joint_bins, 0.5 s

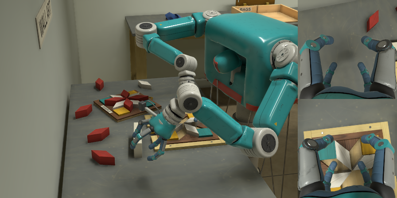R joints 86 24 -84 114 -123 55 2, 341 103 80, 19 54 -82, 48 -78 -40, 76, tips 0 -45 123, 44 0 123, 0 44 123, -44 0 123. L joints 39 29 3 97 -139 93 -52, 597 311 136, 58 -27 -77, 20 -87 46, 75, tips 0 45 123, 44 0 123, 0 -44 123, -44 0 123. Torso joints 436. Base. Camera 929 1269 759, -31 -85 -42, -93 35 -2

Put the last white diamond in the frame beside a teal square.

116 155 136 158 101 171 195 159 128 128 128 128 128 128 128 128 128 128 128 128 128 128 128 128 128 128 128 154 128 128 128 128 128 128 128 128 128 128 128 128 128 128 128 128
